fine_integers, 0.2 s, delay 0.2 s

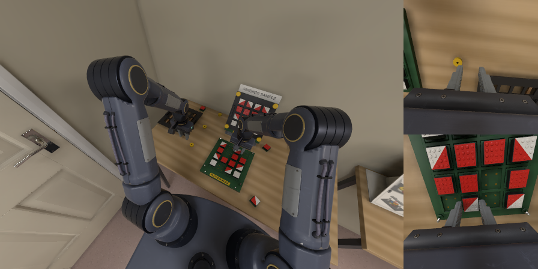R 493 -13 861, 0 0 -100, 14 99 0, 34. L 440 291 908, 0 0 -100, 13 99 0, 31. Base. Camera 43 28 1546, 56 22 -80, 37 -93 0
49338,-1284,86087,2259,31294,-15,3423,43952,29081,90848,2121,31316,-57,3124,0,0,0

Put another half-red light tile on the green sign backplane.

51310,-5311,89135,1360,31351,-39,4623,43943,29091,90854,2120,31315,-59,3124,7,1,2
